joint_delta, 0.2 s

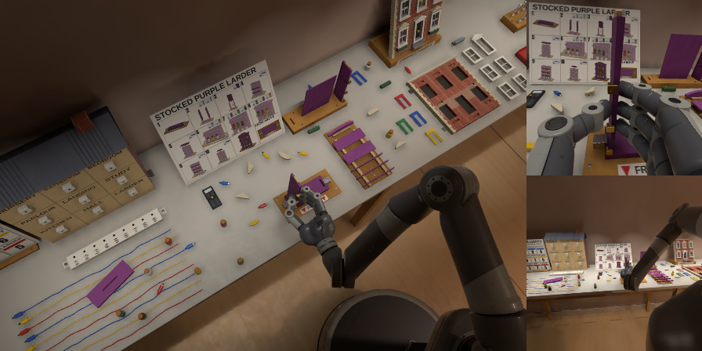R joints 48 76 38 123 40 -115 92, 653 -188 111, 84 -52 -18, -53 -85 0, 1, tips 0 -13 175, 30 10 177, 0 10 178, -30 11 178. Torso joints 842. Base. Camera 524 227 1300, 20 -33 -92, -84 -54 0

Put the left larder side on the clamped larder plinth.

R498508496494496498502500t500527485i500486493m500485493r500485493 B500500500
